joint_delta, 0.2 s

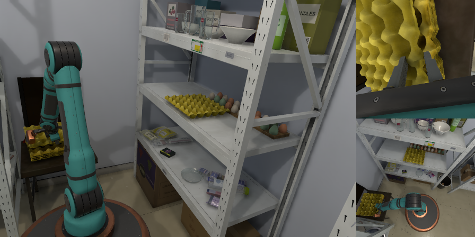R joints -27 9 135 -66 15 -22, 629 232 616, 54 1 -84, -79 -35 -51, 32. Base. Camera -827 -140 1410, 89 -24 -39, -22 -97 10

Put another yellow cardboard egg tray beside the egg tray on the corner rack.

R500497500497500503497 B500500500
